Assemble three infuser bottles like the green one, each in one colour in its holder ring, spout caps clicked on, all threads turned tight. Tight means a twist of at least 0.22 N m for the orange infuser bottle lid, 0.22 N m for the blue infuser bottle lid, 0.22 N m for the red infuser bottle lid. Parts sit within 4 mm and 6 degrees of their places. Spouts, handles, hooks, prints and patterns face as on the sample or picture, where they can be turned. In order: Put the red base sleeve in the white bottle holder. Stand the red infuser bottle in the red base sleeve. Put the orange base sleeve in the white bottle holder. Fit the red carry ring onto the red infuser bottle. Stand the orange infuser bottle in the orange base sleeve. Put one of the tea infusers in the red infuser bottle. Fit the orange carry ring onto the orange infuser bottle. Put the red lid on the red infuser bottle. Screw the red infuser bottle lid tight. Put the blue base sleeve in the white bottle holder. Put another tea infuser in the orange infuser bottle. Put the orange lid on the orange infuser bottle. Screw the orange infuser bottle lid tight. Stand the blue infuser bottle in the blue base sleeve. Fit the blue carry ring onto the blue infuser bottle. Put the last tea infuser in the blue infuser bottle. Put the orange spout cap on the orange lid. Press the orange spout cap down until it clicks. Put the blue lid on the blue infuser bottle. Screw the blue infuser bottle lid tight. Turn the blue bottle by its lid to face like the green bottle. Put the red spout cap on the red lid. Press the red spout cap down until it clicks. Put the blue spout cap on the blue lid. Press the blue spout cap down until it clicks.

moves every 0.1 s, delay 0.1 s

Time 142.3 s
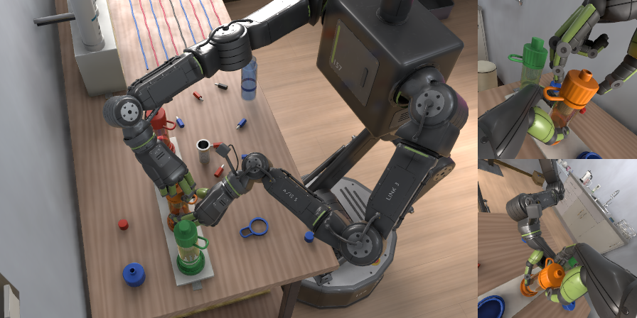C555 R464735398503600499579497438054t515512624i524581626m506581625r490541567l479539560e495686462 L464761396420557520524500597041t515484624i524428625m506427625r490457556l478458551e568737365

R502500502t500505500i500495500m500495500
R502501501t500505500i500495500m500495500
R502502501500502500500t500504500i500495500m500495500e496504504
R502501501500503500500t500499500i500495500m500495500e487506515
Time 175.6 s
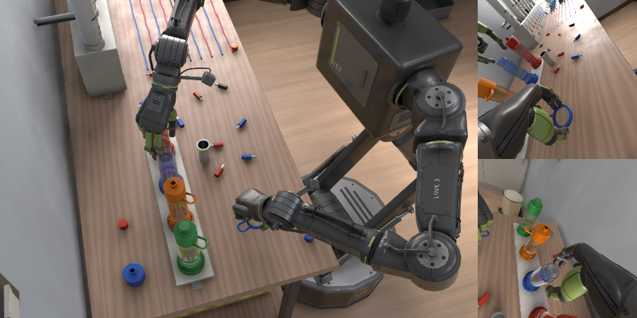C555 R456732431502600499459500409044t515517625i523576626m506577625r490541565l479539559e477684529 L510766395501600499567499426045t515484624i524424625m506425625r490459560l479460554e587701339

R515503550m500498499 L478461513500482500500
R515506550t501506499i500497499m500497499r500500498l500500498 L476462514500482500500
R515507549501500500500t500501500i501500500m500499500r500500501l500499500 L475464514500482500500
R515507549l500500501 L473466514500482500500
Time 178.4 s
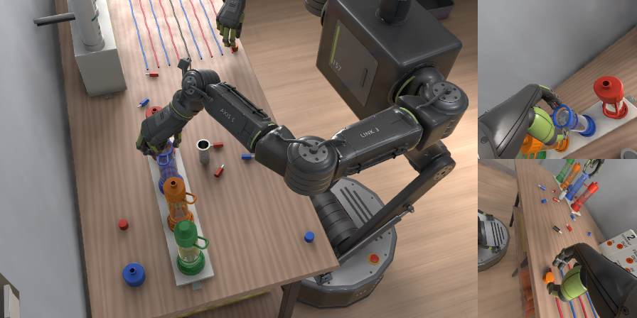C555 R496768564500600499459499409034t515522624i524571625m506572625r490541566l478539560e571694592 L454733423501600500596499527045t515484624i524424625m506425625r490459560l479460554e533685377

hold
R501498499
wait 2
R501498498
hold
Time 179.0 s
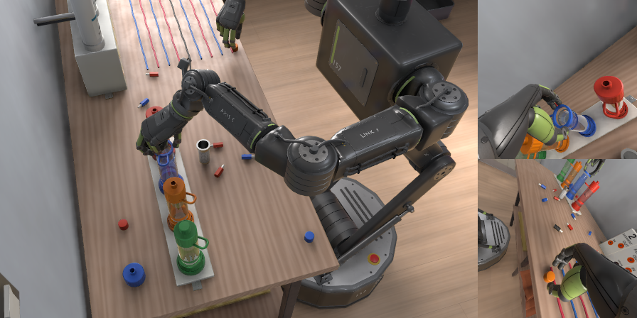C555 R496769564500600500459500409034t515522624i524571625m506572625r490541566l478539560e571694592 L454733423501600500596499527045t515484624i524424625m506425625r490459560l479460554e533685377

R501499499
hold
hold
L502501500499500500500
L502503500497500500500
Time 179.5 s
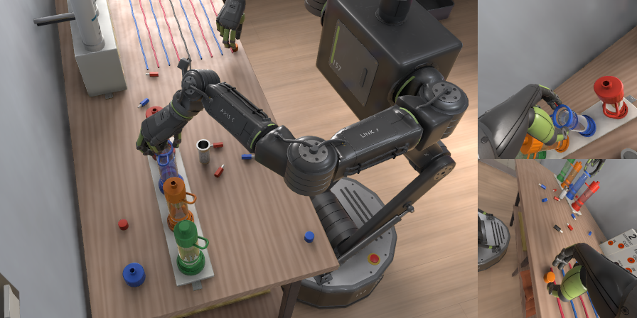C555 R496769564500600500459500409034t515522624i524571625m506572625r490541566l478539560e571694592 L454733423501600499596499527045t515484624i524424625m506425625r490459560l479460554e533685377

L501503500
L501502500
L501502500
L501503499
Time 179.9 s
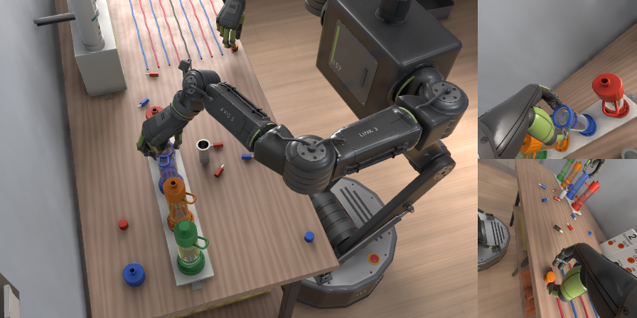C555 R496769564500600500459500409034t515522624i524571625m506572625r490541566l478539560e571694592 L454735424501600497596500527045t515484624i524424625m506425625r490459560l479460554e533685378

hold
hold
hold
L502498498505500502500
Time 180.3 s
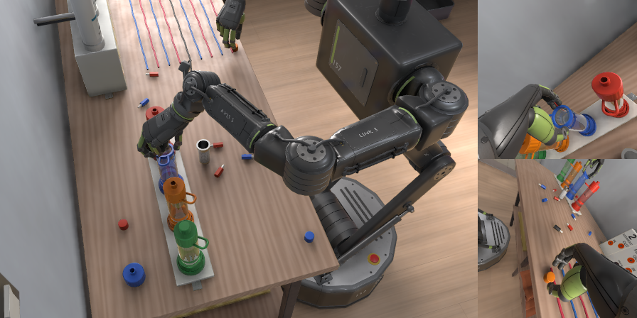C555 R496769564500600500459500409034t515522624i524571625m506572625r490541566l478539560e571694592 L454736424501600497596500527044t515484624i524424625m506425625r490459560l479460554e533685378

L502497497510500504500
L503496496511500505500
L503497496510500504500
L502498498506500502500
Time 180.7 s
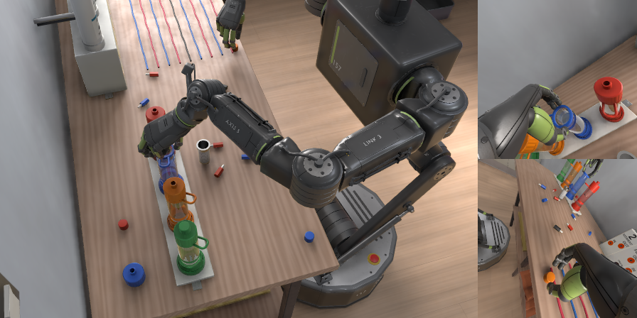C555 R496769564500600500459500409034t515522624i524571625m506572625r490541566l478539560e571694592 L455735423495599510596502528044t515484624i524424625m506425625r490459560l479460554e536688372

L501499500503500501500
L500501500
L500503499
hold
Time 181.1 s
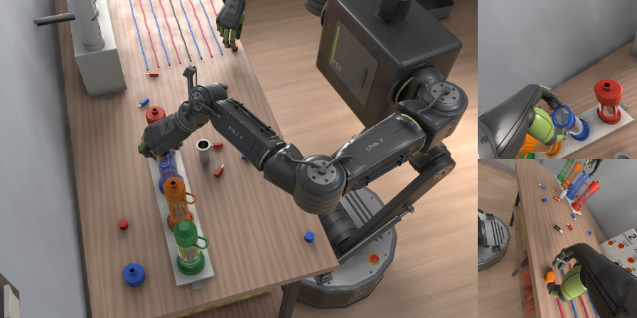C555 R496769564500600500459500409034t515522624i524571625m506572625r490541566l478539560e571694592 L454735423494599514596502528044t515484624i524424625m506425625r490459560l479460554e538690370

hold
hold
hold
L501502501498500500500
L501506501497500499500
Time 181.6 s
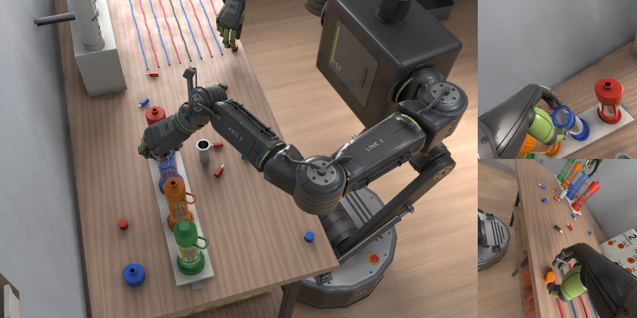C555 R496769564500600500459500409034t515522624i524571625m506572625r490541566l478539560e571694592 L454736423494599514596502528044t515484624i524424625m506425625r490459560l479460554e538690370

L501509501497500499500e497500505
Re500504500 L501509500e499501504
L500507499499500500500e498502503
L501505499t501496500m500502499r500499500e499503502
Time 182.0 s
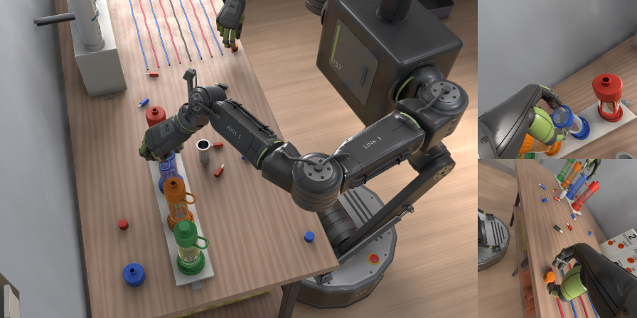C555 R496769564500600500459500409034t515522624i524571625m506572625r490541566l478539560e571694592 L454739423495599510596502528044t515484624i524424625m506425625r490459560l479460554e537690372

L501501500t500499500i500501500m500501500r500499500e499501502
Lt500501500i500499500m500499500r500501500e499498501
Lt500503500i500496500m500496500r500501500
Lt500505500i500494500m500494500
